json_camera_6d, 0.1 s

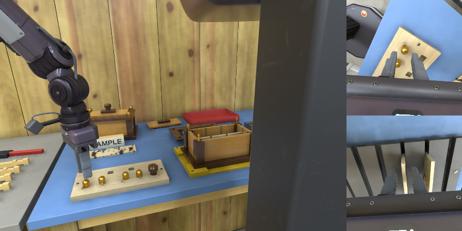R 464 49 808, 4 96 29, 26 27 -93, 26. L -227 140 556, 5 96 29, -66 -19 72, 27. Base. Camera 351, -4 -96 -29
{"right": {"position": [0.464, 0.049, 0.808], "rotation": [0.964, -0.111, 0.241, 0.262, 0.269, -0.927], "gripper": 0.026}, "left": {"position": [-0.227, 0.140, 0.556], "rotation": [-0.746, 0.227, -0.626, -0.664, -0.190, 0.723], "gripper": 0.027}, "base": [0.000, 0.000, 0.000]}

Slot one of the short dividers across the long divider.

{"right": {"position": [0.465, 0.058, 0.811], "rotation": [0.964, -0.111, 0.243, 0.264, 0.271, -0.926], "gripper": 0.000}, "left": {"position": [-0.227, 0.140, 0.556], "rotation": [-0.746, 0.228, -0.625, -0.664, -0.189, 0.723], "gripper": 0.027}, "base": [0.000, 0.000, 0.000]}
